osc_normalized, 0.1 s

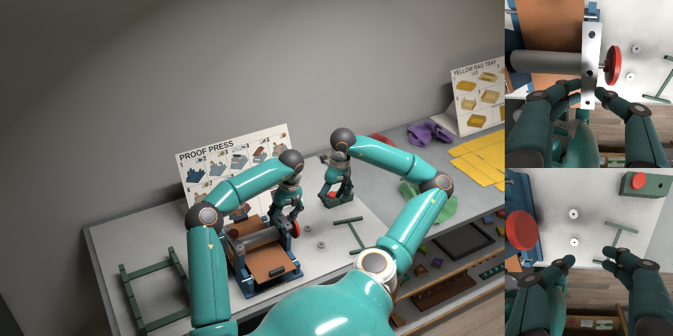R 388 -356 185, 1 -1 -100, 0 -100 1, 39, tips 0 -29 145, 12 28 147, -12 27 147. L 402 -175 178, 4 0 -100, -12 -99 0, 16, tips 0 16 144, 12 -17 145, -12 -17 145. Base. Camera -372 443 1177, 65 -42 -63, -54 -84 0

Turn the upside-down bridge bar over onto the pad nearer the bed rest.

[0.025, 0.069, 0.050, 0.140, -0.005, 0.000, 0.37, 0.000, 0.000, 0.000, 0.000, 0.000, 0.000, 0.000, 0.000, 0.000, 0.013, 0.044, 0.070, -0.098, 0.001, 0.007, 0.98, 0.000, 0.000, 0.000, 0.000, 0.000, 0.000, 0.000, 0.000, 0.000, 0.000, 0.000, 0.000]
